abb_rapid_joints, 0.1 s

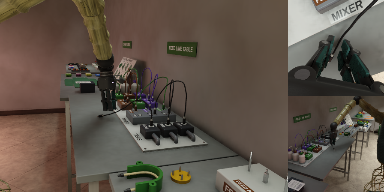R joints 127 38 34 114 100 56 -65, 689 -251 66, 6 -10 -99, -82 -58 1, 21. Torso joints 625. Camera 215 -1279 378, 54 82 -22, 84 -54 4
MoveAbsJ [126.6,38.3,34.2,113.9,100.4,55.7,-65.4], vmax, fine, tool0;
g_MoveTo 20.5;
Set_torso [624.6];

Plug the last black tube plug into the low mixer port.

MoveAbsJ [126.5,38.4,34.1,114.0,100.1,55.4,-65.4], vmax, fine, tool0;
